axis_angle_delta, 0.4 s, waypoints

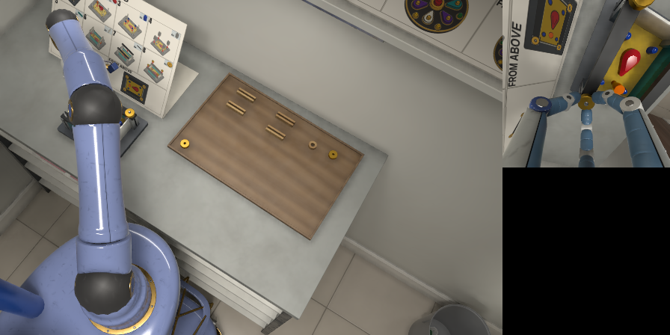R 462 432 937, -1 1 -100, -99 10 1, 21, tips 0 -18 146, 16 9 145, -16 10 145. Base. Camera 39 -266 2079, 38 15 -91, 53 -85 7

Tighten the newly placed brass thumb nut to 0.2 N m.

position: 0.0 0.0 0.0; rotation: -0.01 0.00 -1.00 50.8; gripper: 0.5; thumb: 0.0 1.8 -0.9; index: -1.9 -1.2 -1.2; middle: 2.0 -1.3 -1.3
base: 0.0 0.0 0.0
